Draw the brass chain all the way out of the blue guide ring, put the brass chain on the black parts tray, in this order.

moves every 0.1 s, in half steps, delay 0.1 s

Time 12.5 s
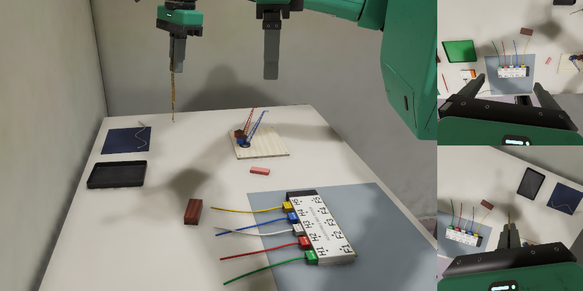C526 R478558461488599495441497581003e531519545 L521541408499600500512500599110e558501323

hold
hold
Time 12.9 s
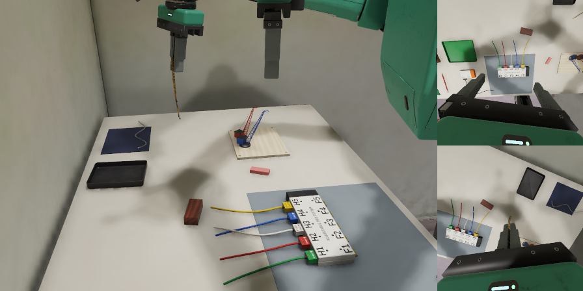C526 R478558462487599495441497581003e531519545 L521541408499600500512500599110e558501324

hold
hold
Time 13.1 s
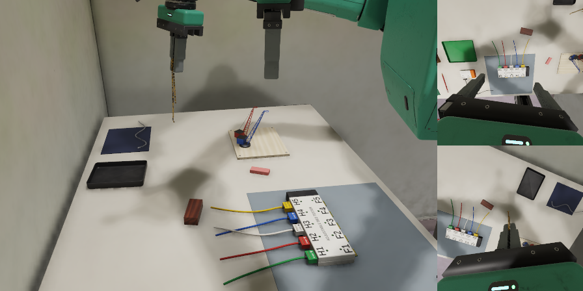C526 R478558462487599495441497581003e531519545 L521541408499600500512500599110e558501323

hold
hold
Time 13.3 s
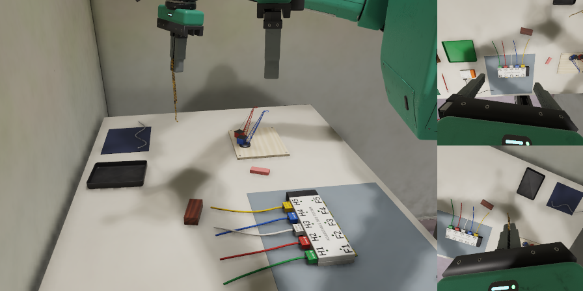C526 R478558462487599495441497581003e531519545 L521541408499600500512500599110e558501323

hold
hold
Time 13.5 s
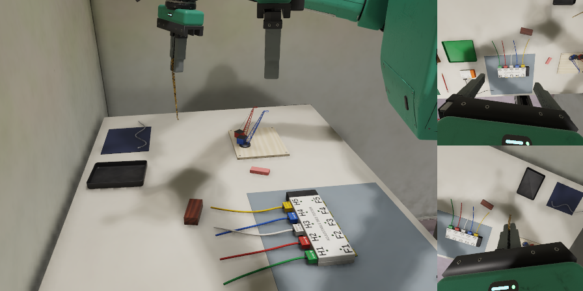C526 R478558462487599495441497581003e531519545 L521541408499600500512500599110e558501324

hold
hold
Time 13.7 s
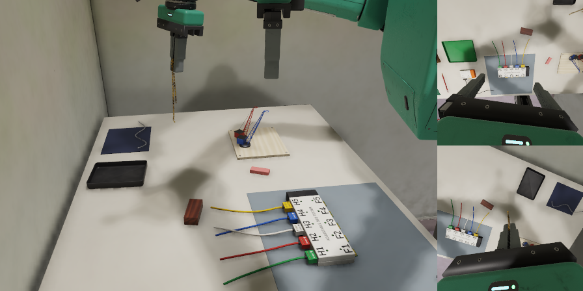C526 R478558462487599495441497581003e531519545 L521541408499600500512500599110e558501324

hold
hold
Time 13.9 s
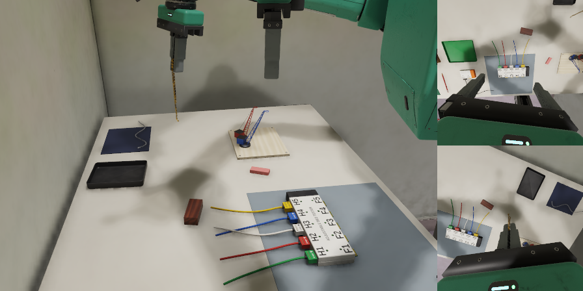C526 R478558462487599495441497581003e531519545 L521541408499600500512500599110e558501324

hold
hold
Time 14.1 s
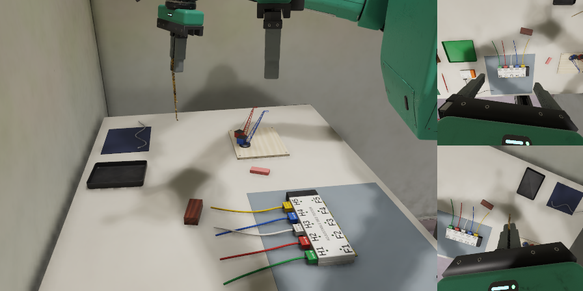C526 R478558462487599495441497581003e531519545 L521541408499600500512500599110e558501324

hold
hold
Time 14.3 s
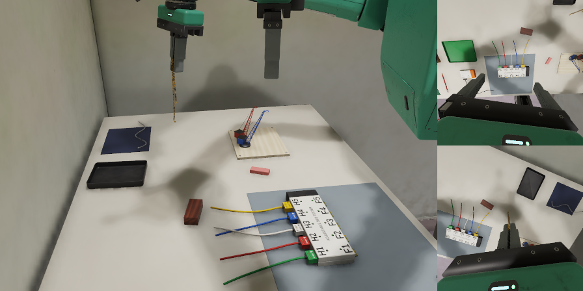C526 R478558462487599495441497581003e531519545 L521541408499600500512500599110e558501324

hold
hold
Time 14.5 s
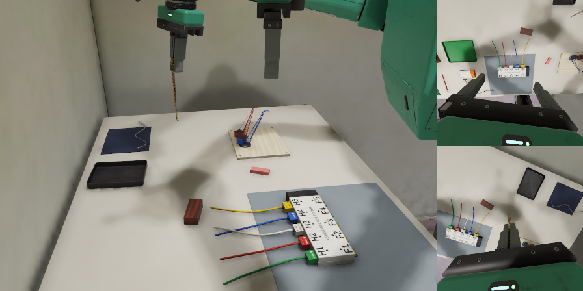C526 R478558462487599495441497581003e531519545 L521541408499600500512500599110e558501324

hold
hold
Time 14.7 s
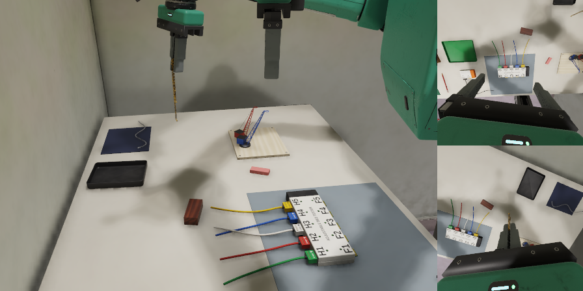C526 R478558462487599495441497581003e531519545 L521541408499600500512500599110e558501324

hold
hold
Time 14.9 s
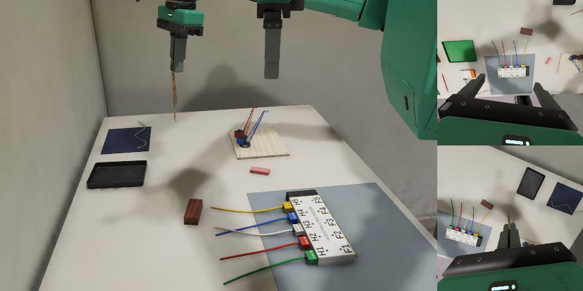C526 R478558462487599495441497581003e531519545 L521541408499600500512500599110e558501324

hold
hold
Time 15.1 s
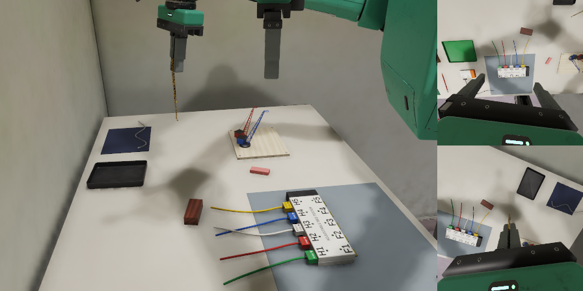C526 R478558462487599495441497581003e531519545 L521541408499600500512500599110e558501324

hold
hold
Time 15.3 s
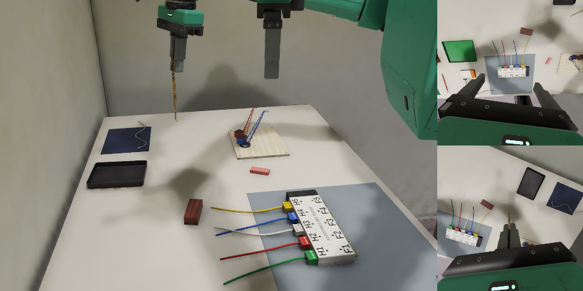C526 R478558462487599495441497581003e531519545 L521541408499600500512500599110e558501324

hold
hold
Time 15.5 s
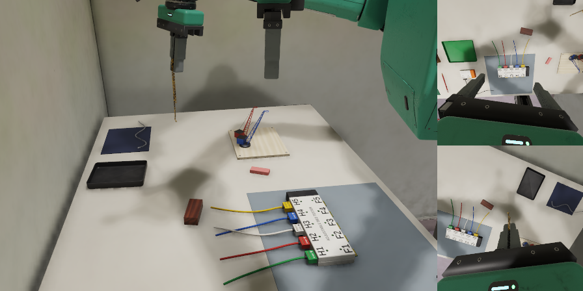C526 R478558462487599495441497581003e531519545 L521541408499600500512500599110e558501324

hold
hold
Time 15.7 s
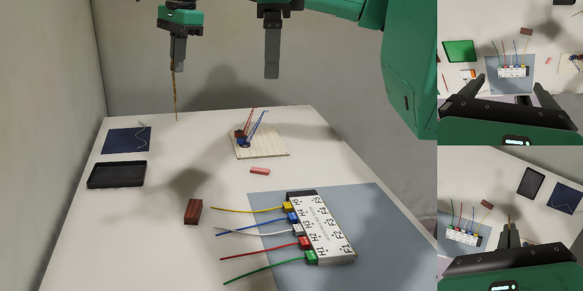C526 R478558462487599495441497581003e531519545 L521541408499600500512500599110e558501324

hold
hold
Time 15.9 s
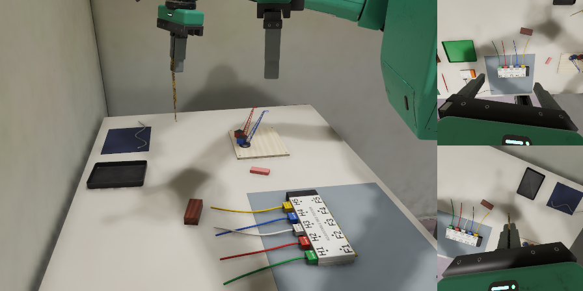C526 R478558462487599495441497581003e531519545 L521541408499600500512500599110e558501324

hold
hold
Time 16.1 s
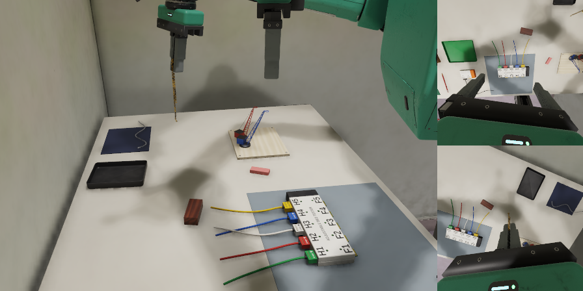C526 R478558462487599495441497581003e531519545 L521541408499600500512500599110e558501324

hold
R497498505
R487498507498502502500
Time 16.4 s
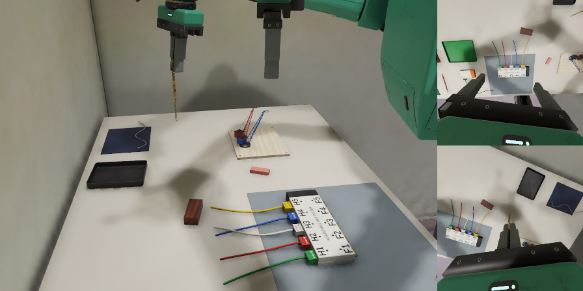C526 R478558462487599495441497581003e531519545 L521541408499600500512500599110e558501324

R473498509499502504500
R460500512499502504500
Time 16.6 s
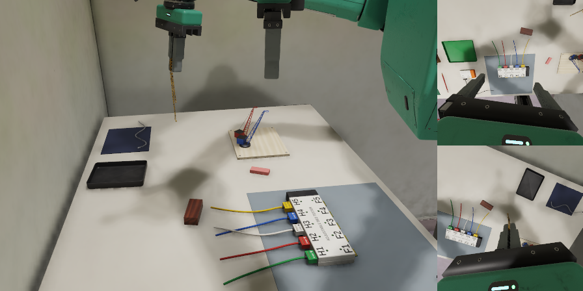C526 R477558462487599494441497581003e531519545 L521541408499600500512500599110e558501324

R444500517497504507500
R429500523498504509500
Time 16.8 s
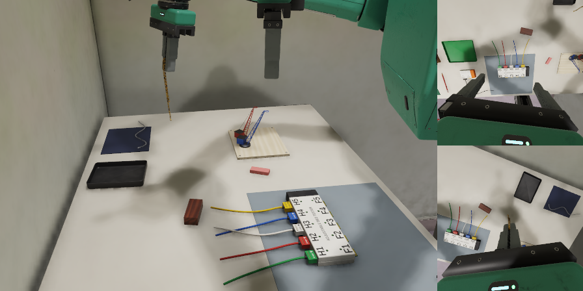C526 R472558463485599494442496581003e530519544 L521541408499600500512500599110e558501324

R415500525498506511500
R409506526496506511500
